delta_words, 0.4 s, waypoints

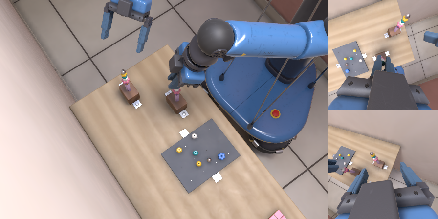R -124 809 461, -28 72 -63, -92 0 40, 94. L 14 821 346, -36 93 -4, -8 1 100, 13. Base. Camera 1002, -1 95 31, 100 2 0

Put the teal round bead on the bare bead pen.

R right 0 L right 1 down 24 close 13 B500500500
